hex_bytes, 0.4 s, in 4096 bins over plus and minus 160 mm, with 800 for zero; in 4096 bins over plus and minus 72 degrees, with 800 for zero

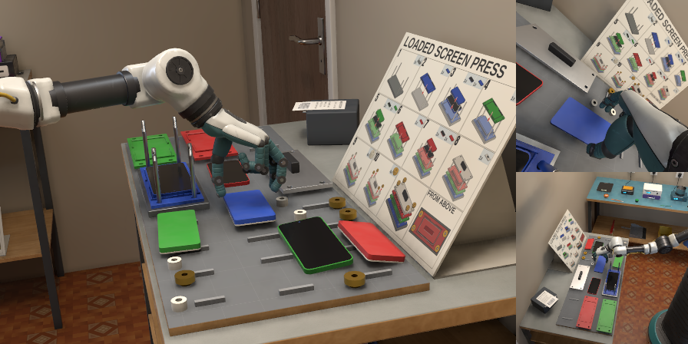R -44 407 1148, 2 100 -7, 98 0 17, 73, tips 15 3 124, 24 91 125, 6 91 125, -10 41 66, -21 39 60. Base. Camera 1327, -2 32 95, 100 7 0

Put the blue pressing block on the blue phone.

8068009328008008003DF800800800800800800800800800800800800800800800800800800
